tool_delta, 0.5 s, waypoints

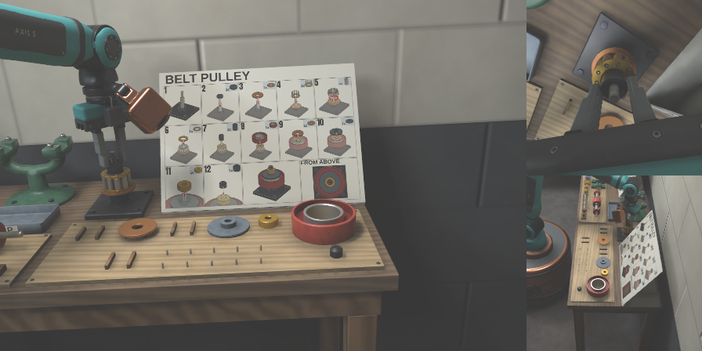R -327 314 952, 1 100 0, 71 0 70, 32. Camera 418, -2 36 93, 100 5 0

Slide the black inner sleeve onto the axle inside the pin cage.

R500500514500500500468
